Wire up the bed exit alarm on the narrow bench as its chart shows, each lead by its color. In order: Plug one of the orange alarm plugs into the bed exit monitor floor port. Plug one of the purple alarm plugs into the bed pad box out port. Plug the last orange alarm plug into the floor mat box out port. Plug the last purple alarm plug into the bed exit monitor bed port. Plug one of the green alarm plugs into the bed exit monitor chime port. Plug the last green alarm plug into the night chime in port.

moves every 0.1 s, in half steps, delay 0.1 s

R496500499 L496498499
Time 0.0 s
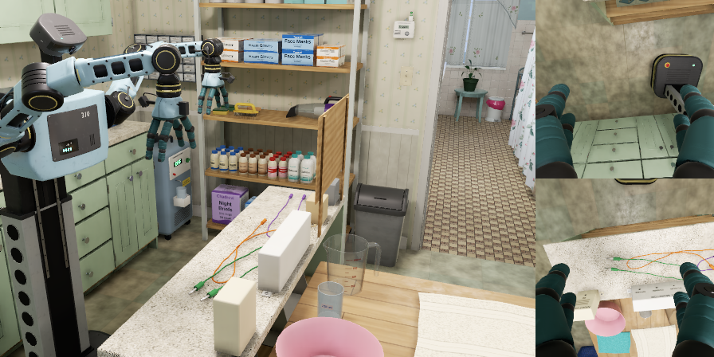C519 R439583550500600500545500590112t519434631i519566631m481566631r481434631e364545546 L448590719500600500456500410112t519566631i519434631m481434631r481566631e374547738

R481498493
R458498486
R425498473
R392500464
R367498457
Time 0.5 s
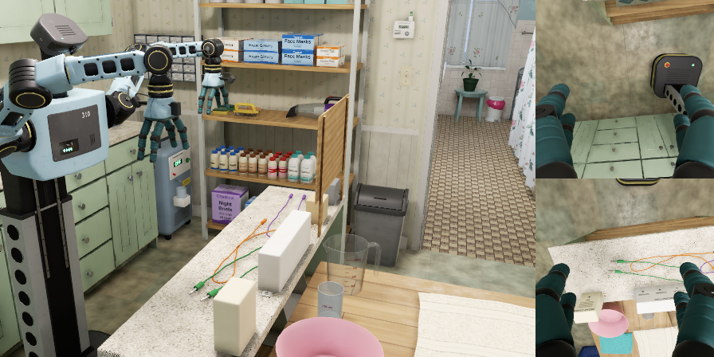C519 R433583547500600500545500589112t519434631i519566631m481566631r481434631e359542542 L448590720500600500456500410112t519566631i519434631m481434631r481566631e374547738

R354498452
R348498450
R348500450
R347500451
R347500451
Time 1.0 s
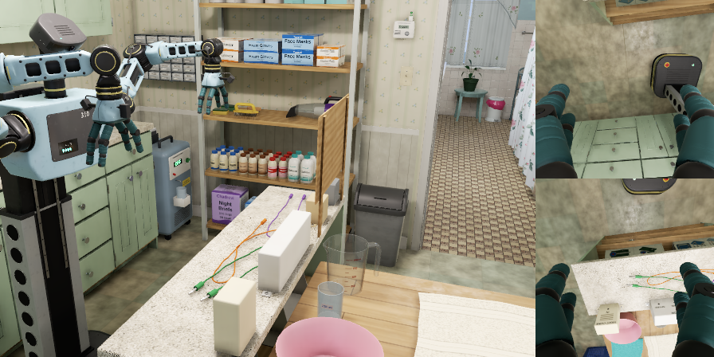C519 R405583538501600500545500589112t519434631i519566631m481566631r481434631e332539524 L448590719500600500456500410112t519566631i519434631m481434631r481566631e374547738

R346500449e373568446
R346502449e382588450
R354502452e394600457
R364502453
R387500460
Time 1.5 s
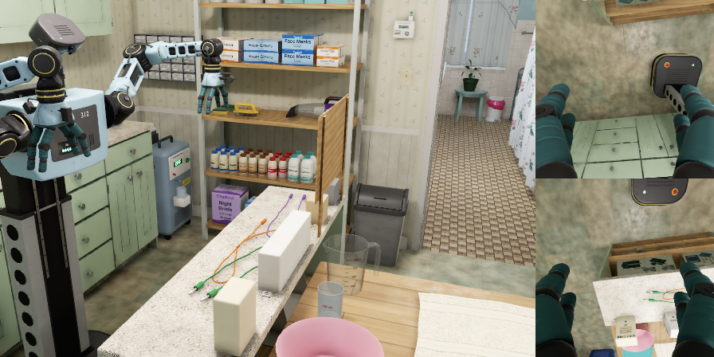C519 R375583528502600500544499590112t519434631i519566631m481566631r481434631e306553513 L448590719500600500456500410112t519566631i519434631m481434631r481566631e375547738

R413500470e438548499
R444500483e457518507
R469500492
hold
hold
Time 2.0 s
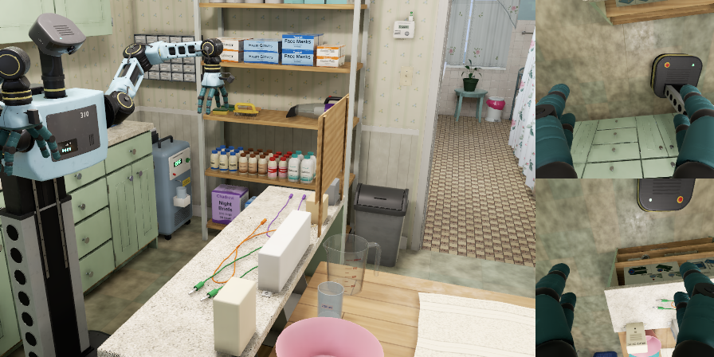C519 R361583523501600500544500590112t519434631i519566631m481566631r481434631e294564512 L448590719500600500456500410112t519566631i519434631m481434631r481566631e375547738

R496498499500500500500
hold
hold
R497500501
B502504501
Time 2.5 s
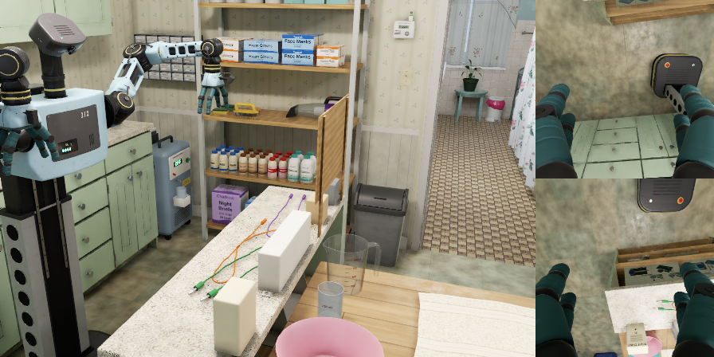C519 R361583523500600500544500590112t519434631i519566631m481566631r481434631e294564512 L448590719500600500456500410112t519566631i519434631m481434631r481566631e375547738

B505511501
B508519502
B510527503
B513534504
B516540504
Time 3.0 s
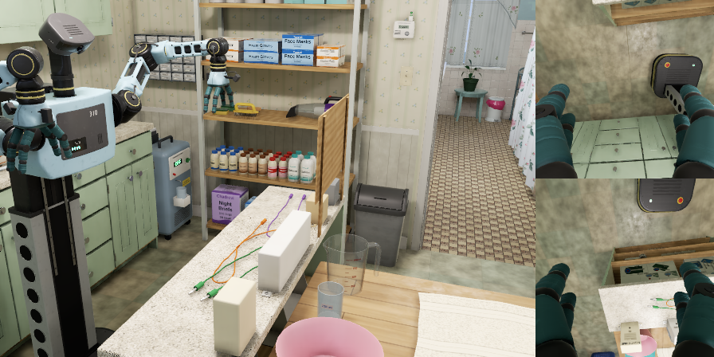C519 R369583529501600500544499590112t519434631i519566631m481566631r481434631e301564517 L454590726500600500456500410112t519566631i519434631m481434631r481566631e380547744

B519546505
B521552506
B522557507
B524560507
B525563507
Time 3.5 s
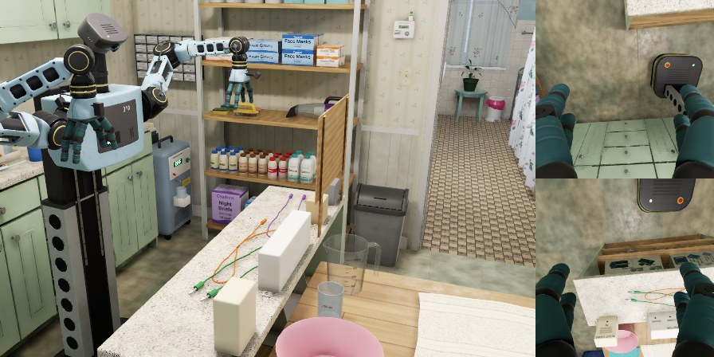C519 R392583549500600500542499591112t519434631i519566631m481566631r481434631e323564535 L473590748500600500458500409112t519566631i519434631m481434631r481566631e398547763

B526566507
B526568508
B527568508
B527567508
B526566507
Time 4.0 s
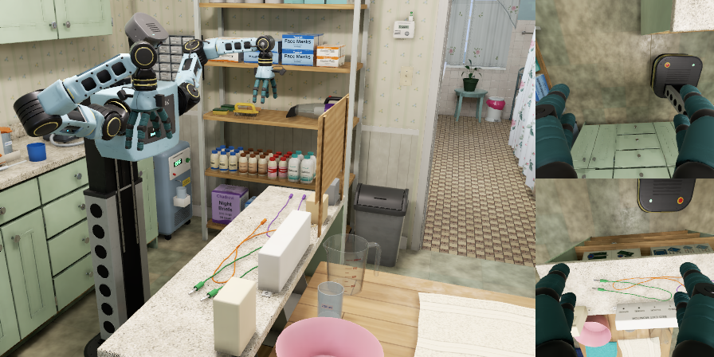C519 R423583577500600500539500592112t519434631i519566631m481566631r481434631e354564560 L499590778500600500461500408112t519566631i519434631m481434631r481566631e422547790

B525564507
B524561507
B523557507
B521553506
B519547505
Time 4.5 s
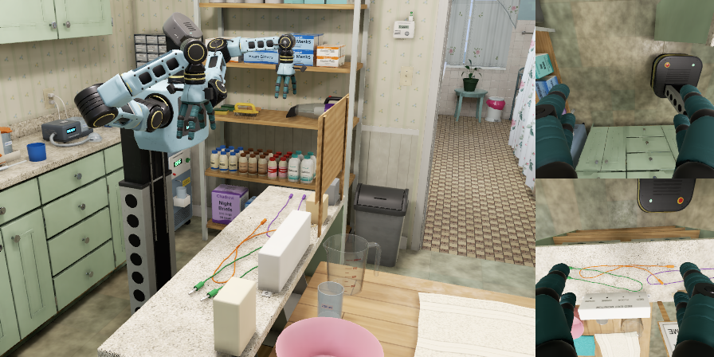C519 R450583604500600500537500593112t519434631i519566631m481566631r481434631e382564585 L521590807500600500463500407112t519566631i519434631m481434631r481566631e444547817

B517541504
B514535504
B511528503
B508520502
B505513501
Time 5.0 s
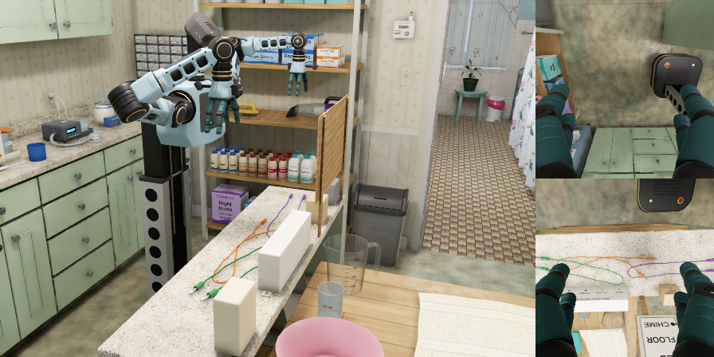C519 R466583619500600500536500593112t519434631i519566631m481566631r481434631e399564601 L534590823500600500464500407112t519566631i519434631m481434631r481566631e458547834

hold
hold
B500500501
B501502501
B502503500
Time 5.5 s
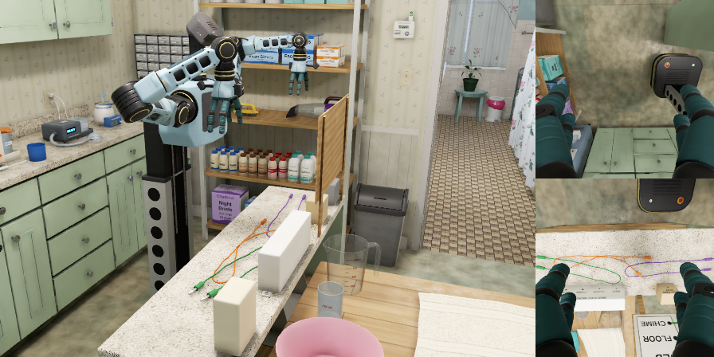C519 R467583620501600500535500594112t519434631i519566631m481566631r481434631e402564604 L534590825500600500465500406112t519566631i519434631m481434631r481566631e460547837

B502504500
B502505501
B502506501
B502506500
B503507500
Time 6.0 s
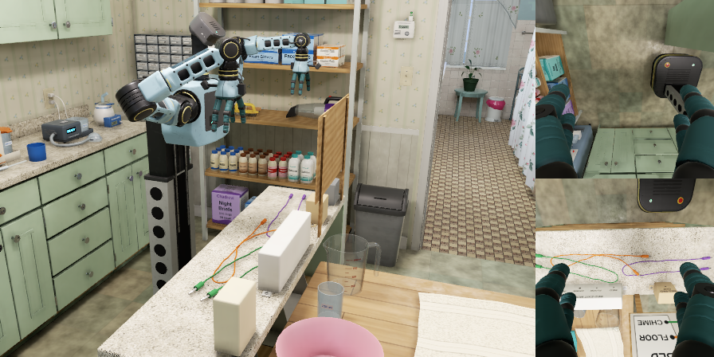C519 R470583623500600500535500594112t519434631i519566631m481566631r481434631e404564605 L537590827500600500465500406112t519566631i519434631m481434631r481566631e462547839

B503508501
B503508501
B503508501
B504509501
B504510501
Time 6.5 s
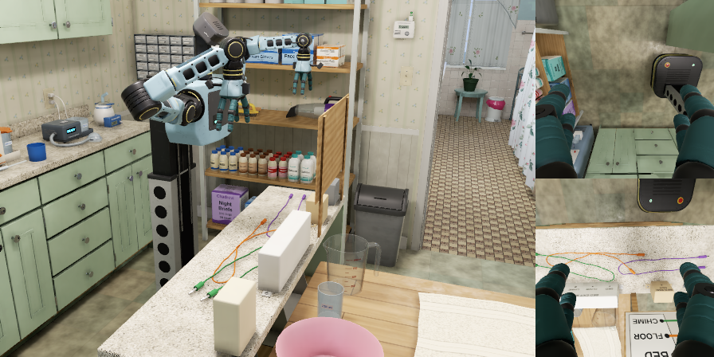C519 R473583626500600500535500594112t519434631i519566631m481566631r481434631e407564608 L539590831500600500465500406112t519566631i519434631m481434631r481566631e464547842

B504510501
B504510501
B504510501
B504510501
B504510502
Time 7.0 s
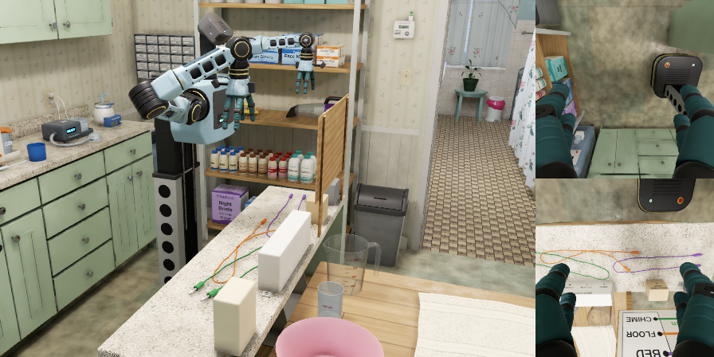C519 R478583631500600500535500594112t519434631i519566631m481566631r481434631e412564613 L543590835500600500465500406112t519566631i519434631m481434631r481566631e468547846

B504510502
B504510501
B504510501
B504510501
B504509501
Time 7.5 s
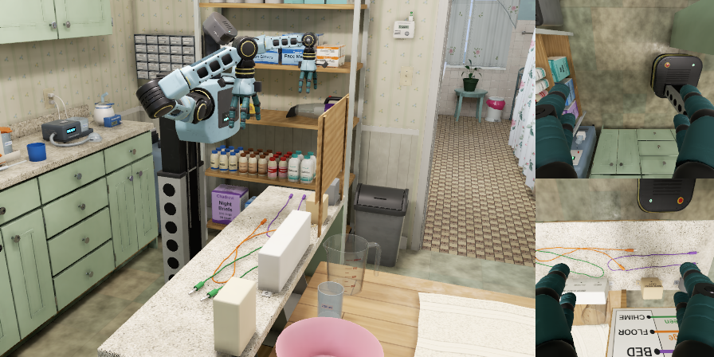C519 R482583635500600500534500594112t519434631i519566631m481566631r481434631e416564617 L546590840500600500466500406112t519566631i519434631m481434631r481566631e471547851

B504509501
B503508501
B503507501
B503507501
B502506500
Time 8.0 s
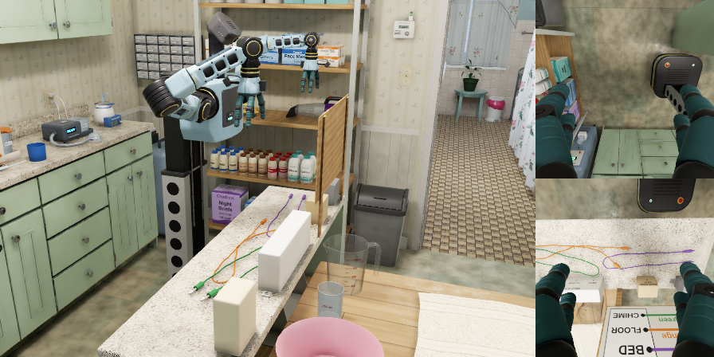C519 R486583639500600500534500594112t519434631i519566631m481566631r481434631e420564620 L549590844500600500466500406112t519566631i519434631m481434631r481566631e474547854

B502505500
B502505501
B502504501
B501503500
hold
